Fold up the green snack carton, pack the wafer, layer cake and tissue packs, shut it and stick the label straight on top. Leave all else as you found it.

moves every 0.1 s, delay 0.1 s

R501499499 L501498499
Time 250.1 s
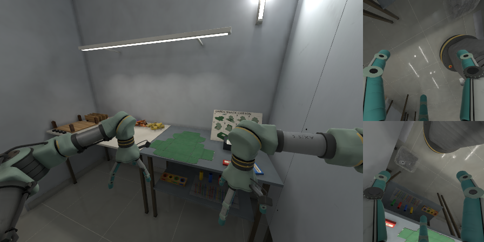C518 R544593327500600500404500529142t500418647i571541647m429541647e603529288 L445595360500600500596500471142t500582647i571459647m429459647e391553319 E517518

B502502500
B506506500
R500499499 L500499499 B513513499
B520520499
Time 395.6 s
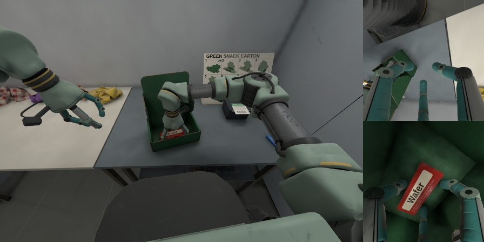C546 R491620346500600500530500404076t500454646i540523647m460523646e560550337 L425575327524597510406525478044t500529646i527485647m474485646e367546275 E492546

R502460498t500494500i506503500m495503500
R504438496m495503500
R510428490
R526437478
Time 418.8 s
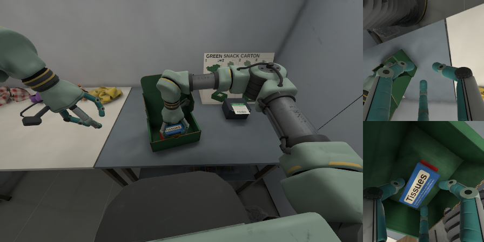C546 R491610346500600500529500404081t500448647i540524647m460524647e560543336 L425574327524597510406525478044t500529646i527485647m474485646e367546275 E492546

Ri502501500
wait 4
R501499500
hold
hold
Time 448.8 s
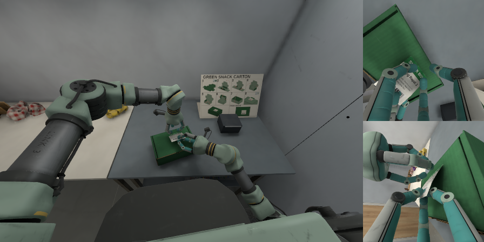C546 R498628346415521548507596471000t500492647i506504646m494504646e581638259 L489628363495599511465488593030t500523646i520488647m480488647e435549321 E492546

R499500499 L500503497
R499500500500501500500 L500507496
R499501500 L500511496
R499501500 L499511497
R499501500498500499500 L499510498
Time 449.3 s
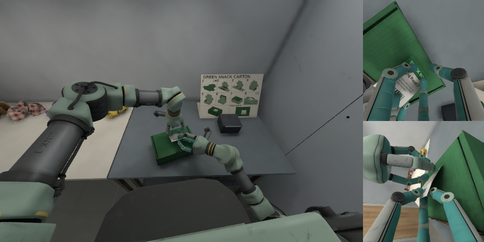C546 R498628346415521549507595471000t500492647i506504646m494504646e580638258 L489631363495599511465488593030t500523646i520488647m480488647e435551321 E492546

R499501499497500498500 L499508498
R499500499495500498500 L499507499
R499500499495500498500 L499506499
R499499499495500498500
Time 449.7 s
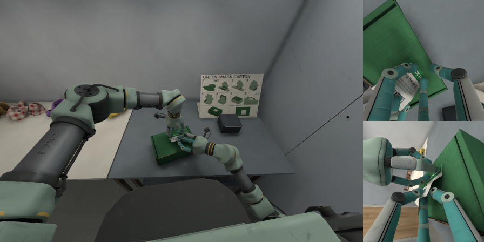C546 R498629346416524548508594467000t500492647i506504646m494504646e580638260 L489633363496599511465488593030t500523646i520488646m481489646e435552321 E492546

R499499499496500498500
Li500500501m499500501
L499504499
R499498499498500499500 L499503497
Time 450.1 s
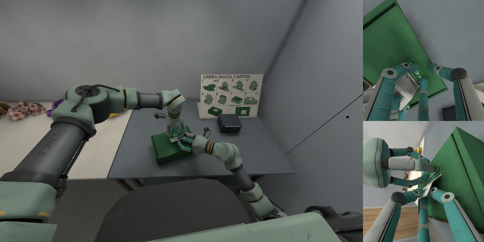C546 R498630346416527547510593464000t500492647i506504646m495504646e580638261 L489634363496599511465488593029t500523646i520489646m481489646e435552321 E492546

R499498499496500499500 L500503495
R499498500495500498500 L501503493
R500498500495500498500 L501503492
R500499499496500498500 L501503492i501497502m498497502
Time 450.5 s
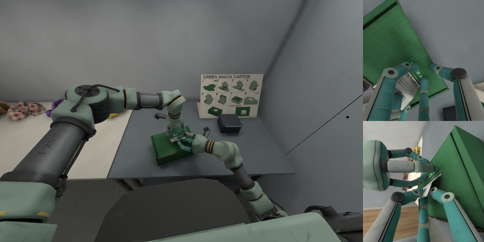C546 R498629347417531546511591460000t500492647i506504646m494504646e580637263 L490634362495599512465488593027t500523646i519492646m481492646e435552321 E492546

R500499499 Li501495502
Lm498495502
Li502494502m497494502
R499499500500500500500 Li503493502m497493502
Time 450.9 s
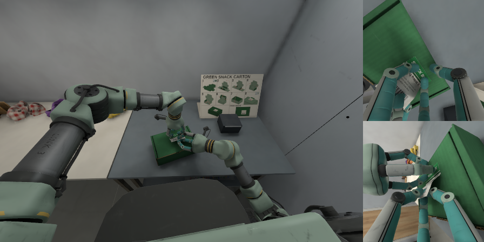C546 R498630346417533545512590458000t500492647i506504646m494504646e581637264 L490634361496599512465487593026t500523646i518492646m481492646e435552321 E492546

hold
Li504493503m496493503
R500499499 Lm496493503
Li504493503m496493503
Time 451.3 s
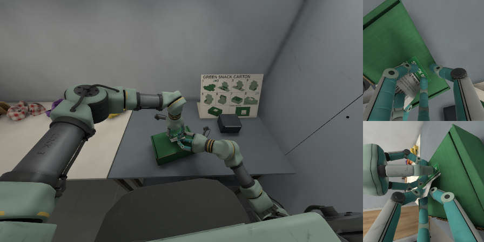C546 R498630347417532545512590458000t500492647i506504646m494504646e581637264 L490633361496599512465487593028t500523646i518490646m481490646e435552321 E492546

R500499497 Li505493502
R501499495t500507496i493495495m508495495
R501498495t500502499i498498499m503498499 Lm495493502
Rt500499500i501500500m499500500 Li505494502
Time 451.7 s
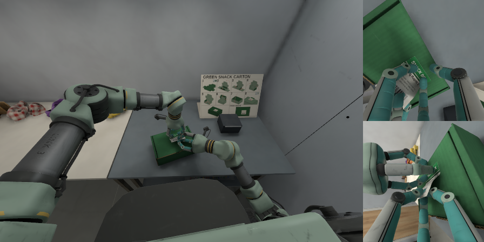C546 R498630346417533545512590458000t500492647i506504646m494504646e581637263 L490633361496599512465488593030t500523646i519487647m481488647e435552321 E492546

R500496497t500498500i502501500m498501500 Li505496502
R500496497t500497500i503501500m497502500 L500504496m495496502
R501496493t500496500i504501500m495502500e499501497 L501504494i505497502
R503495489t500494500i505501500m492503500e501501493 L501504492i505498502
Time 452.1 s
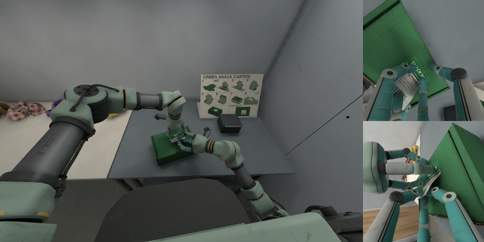C546 R498629345417533545512590458006t500488647i509507646m493506646e581637263 L490633361496599512465488593030t500523646i520487646m481487646e435552321 E492546

R506496484i505501500m493502500 L503504488m494496502
R509496482i503500499 L504504485m495497502
R512495480i501499499 L504504482500500500500i504498502
R516494481 L505505481
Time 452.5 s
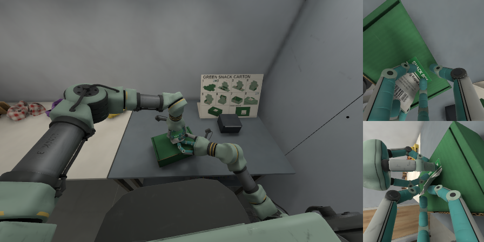C546 R501628340417532545512590458017t500484647i515509647m486508646e583637259 L492633358496599512465488593031t500523646i521488647m479488647e434552321 E492546

R527491487i499499500 L506505479i504497502
R542489494t500496500i503502500m496502500 L506505478
R558485504t500487500i510506500m489507500 L507504477i503495502m498495502
R567484511t500480500i517510500m483510500e549475500 L507505477
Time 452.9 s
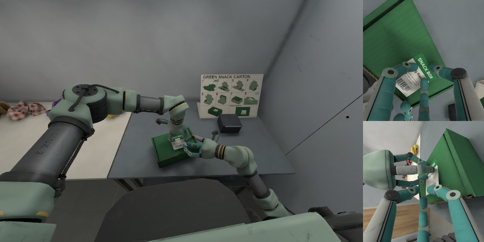C546 R512626338417533545512590457025t500479647i518510646m482510646e593634255 L494634352496599512465487593031t500523646i521491646m478490647e434552321 E492546

R572482518t500483499i515509500m485509500e547472503 L506505478i502494502m498494502
R572483521e543472505 L505505480i502493502m498493502
R566483521t500497500e537473507 L504505482m498493502
R555485518 L503505486i502492502m499493502
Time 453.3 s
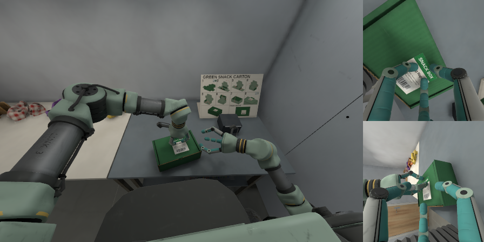C546 R534621344417533545512590457059t500462646i532518647m468519646e607625255 L495634347496599512465487593030t500523646i521491646m479490647e434551321 E492546

R536489512
R519493506 L500502493i501491502m499492502
L494488493
L488472493i501491502
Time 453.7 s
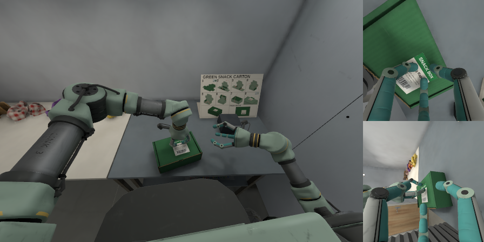C546 R543618347417532545512590458060t500462647i533519646m467519646e611621256 L495633345496599512465488593031t500523646i520487647m480487647e434551321 E492546

L482459494i502494502
L480454495i499503499m501503499
L484466496i499506498m502505498
L490480497m502505498
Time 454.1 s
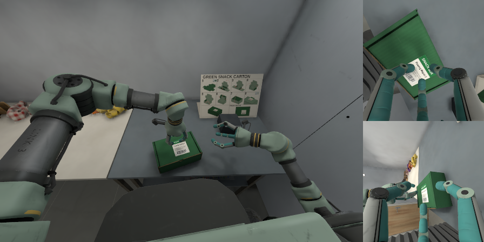C546 R543618347417532545512590458060t500462647i533519646m467519646e612621256 L490621344496599512465488593033t500523646i521485647m479485647e428542320 E492546

Li499503499m501503499
hold
hold
hold
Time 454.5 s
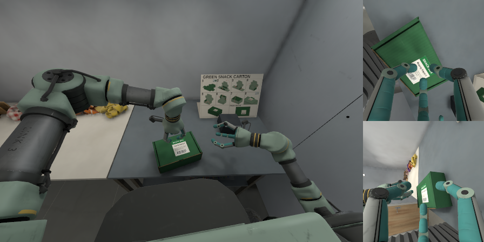C546 R543618347417532545512590458060t500462647i533519646m467519646e612621256 L489619344496599511465488593030t500523646i520488646m480488646e427541319 E492546

hold
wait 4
L511511496
L521523493500501500500
L525534492
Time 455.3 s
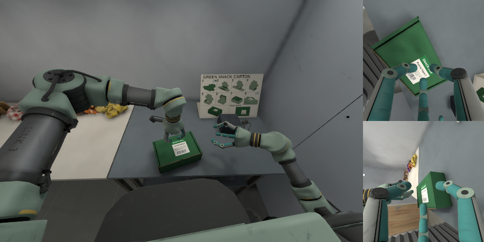C546 R543618347417532545512590458060t500462647i533519646m467519646e612621256 L492622343496599511465488593030t500523646i520488646m480488646e429543320 E492546

L522537492
L513532495
L505525496
L501515498
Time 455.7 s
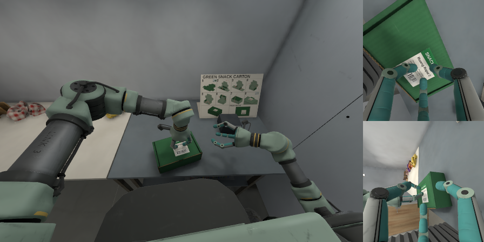C546 R543618347417532545512590458060t500462647i533519646m467519646e611621256 L497633342496599511466488593030t500523646i520488646m480488646e435551321 E492546

L499507498
L499499498
L499495498
L502494491500501500500i500499501m500499501
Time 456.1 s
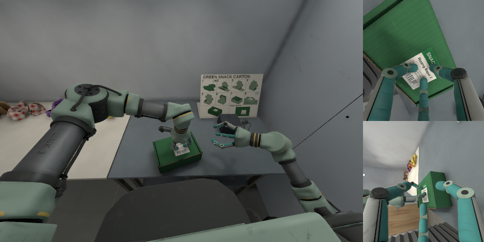C546 R543618347417532545512590458060t500462647i533519646m467519646e612621256 L498634342496599511466488593029t500523646i520489646m480489646e435551321 E492546

L504495484
L504500484
L503506488
L501507494
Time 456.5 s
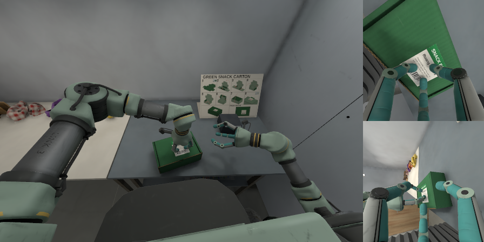C546 R543618347417532545512590458060t500462647i533519646m467519646e612621256 L499633338496599511467488593030t500523646i520488647m480488647e435551321 E492546

L500504497
L499499499
L499495498
L501494492
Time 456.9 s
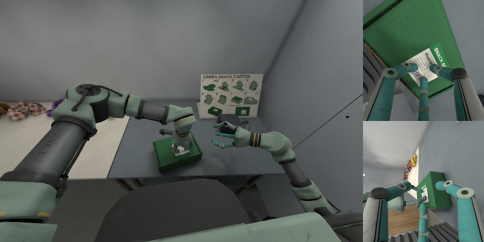C546 R543618347417532545512590458060t500462647i533519646m467519646e612621256 L499634337496599511467488594029t500523646i520489646m480489647e436552321 E492546

L504496485m500498500
L504501484m500499500
L503506488
L501507494m500501500
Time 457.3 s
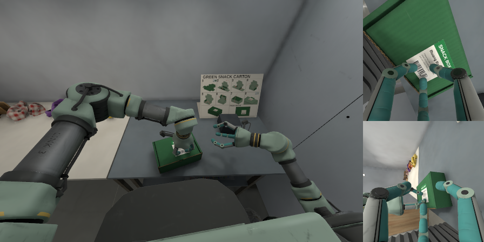C546 R543618347417532545512590458060t500462647i533519646m467519646e612621256 L500634334496599511467488593030t500523646i520488647m480488647e436552321 E492546

L500504498
L499499499
L499495500
L499494500
Lm499499500
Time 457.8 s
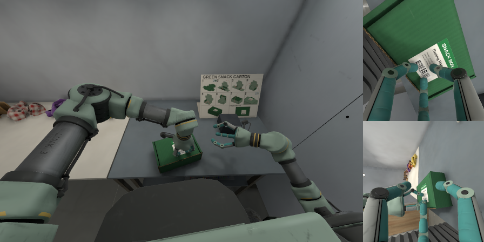C546 R543618347417532545512590458060t500462647i533519646m467519646e612621256 L500634333496599511467488594030t500523646i520489647m480489647e437551321 E492546

R499498498 Lm500499500
hold
hold
hold
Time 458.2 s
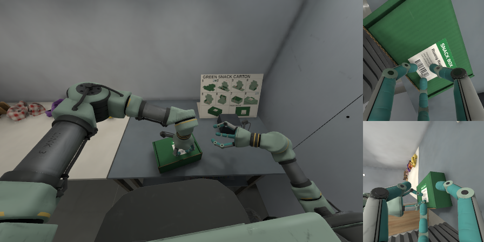C546 R543618347417532545512590458060t500462647i533519646m467519646e612621256 L500633333496599511467488594030t500523646i520488647m480488647e436551321 E492546

L497482499
L492466497
L473458491
L452462484t500504500i504498500m496498500
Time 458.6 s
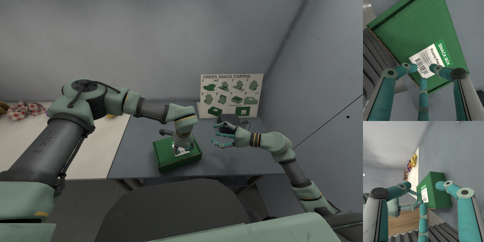C546 R543618347417532545512590458060t500462647i533519646m467519646e611621256 L498626333496599511467488594030t500523646i520488647m480488647e434546321 E492546

L433470478t500513500i511494500m489494500
L423475475t500520500i518490500m482490500
L420478474t500525500i522488500m478488500e425479470
L420480474i517490500e424479463
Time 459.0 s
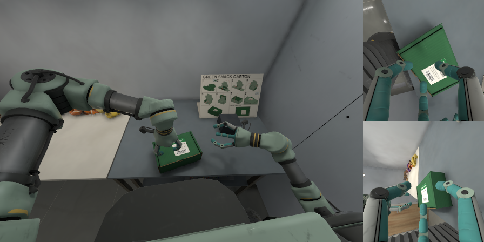C546 R543618347417532545512590458060t500462647i533519646m467519646e612621256 L477617326496599512467488593068t500543647i536479647m464479647e412538314 E492546

L421480474m490494500
L424481474
L433483477
L445486481
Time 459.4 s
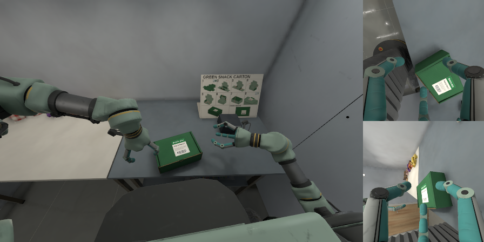C546 R543618347417532545512590458060t500462647i533519646m467519646e612621256 L454612319497599512467488593089t500552647i546473647m454474647e390533300 E492546

L464491487
hold
hold
hold
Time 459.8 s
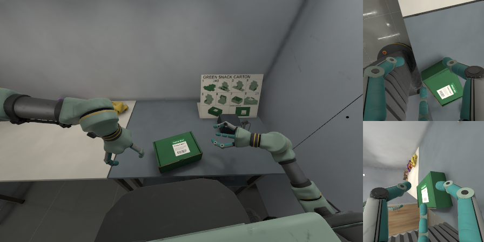C546 R543618347417533545512590458060t500462647i533519646m467519646e612621256 L445610316496599511467488594090t500553647i546473647m454473647e382532293 E492546

hold
hold
hold
hold
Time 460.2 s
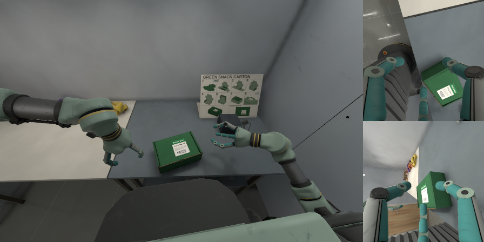C546 R543618347417532545512590458060t500462647i533519646m467519646e612621256 L445610316496599511467488594090t500553647i546473647m454473647e382532293 E492546

hold
hold
hold
hold
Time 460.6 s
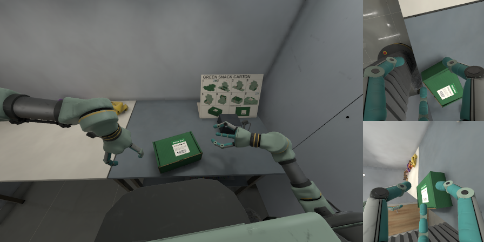C546 R543618347417533545512590458060t500462647i533519646m467519646e612621256 L445610316496599511467488594090t500553647i546473647m454473647e382532293 E492546

hold
hold
hold
hold
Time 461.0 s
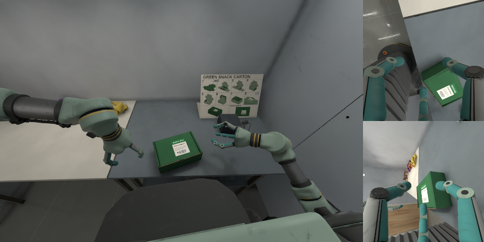C546 R543618347417533545512590458060t500462647i533519646m467519646e612621256 L445610316496599511467488594090t500553647i546473647m454473647e382532293 E492546

done
